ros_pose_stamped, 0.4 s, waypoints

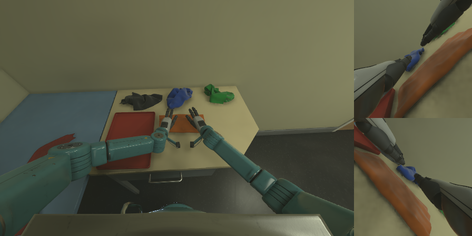R 554 -103 804, 38 8 -92, 90 19 39, 30, tips 56 104 74, 27 144 97, 4 153 102. L 549 48 803, 39 -4 -92, -91 9 -39, 30, tips 55 -104 74, 27 -143 97, 4 -153 102. Base. Head 0 52. Camera 121 0 1428, 62 0 -78, 0 -100 0
right_pose: {position: {x: 0.5544, y: -0.1025, z: 0.8043}, orientation: {x: 0.617, y: 0.761, z: 0.157, w: 0.125}}
right_gripper: {position: 0.0298}
right_thumb: {thumb_x: 0.0560, thumb_y: 0.1036, thumb_z: 0.0741}
right_index: {index_x: 0.0267, index_y: 0.1436, index_z: 0.0965}
right_middle: {middle_x: 0.0040, middle_y: 0.1531, middle_z: 0.1021}
left_pose: {position: {x: 0.5486, y: 0.0479, z: 0.8029}, orientation: {x: -0.656, y: 0.727, z: -0.149, w: 0.135}}
left_gripper: {position: 0.0296}
left_thumb: {thumb_x: 0.0555, thumb_y: -0.1037, thumb_z: 0.0743}
left_index: {index_x: 0.0270, index_y: -0.1433, index_z: 0.0966}
left_middle: {middle_x: 0.0040, middle_y: -0.1533, middle_z: 0.1017}
base: {forward: 0.0000, left: 0.0000, turn_left: 0.000}
head: {pan: 0.001, tilt: 0.900}

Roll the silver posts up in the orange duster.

right_pose: {position: {x: 0.5694, y: -0.0975, z: 0.7843}, orientation: {x: 0.614, y: 0.758, z: 0.170, w: 0.136}}
right_gripper: {position: 0.0302}
right_thumb: {thumb_x: 0.0569, thumb_y: 0.1033, thumb_z: 0.0746}
right_index: {index_x: 0.0267, index_y: 0.1428, index_z: 0.0975}
right_middle: {middle_x: 0.0040, middle_y: 0.1526, middle_z: 0.1028}
left_pose: {position: {x: 0.5636, y: 0.0429, z: 0.7829}, orientation: {x: -0.654, y: 0.725, z: -0.162, w: 0.144}}
left_gripper: {position: 0.0290}
left_thumb: {thumb_x: 0.0559, thumb_y: -0.1043, thumb_z: 0.0744}
left_index: {index_x: 0.0269, index_y: -0.1431, index_z: 0.0968}
left_middle: {middle_x: 0.0041, middle_y: -0.1526, middle_z: 0.1023}
base: {forward: 0.0001, left: -0.0001, turn_left: 0.000}
head: {pan: 0.001, tilt: 0.899}
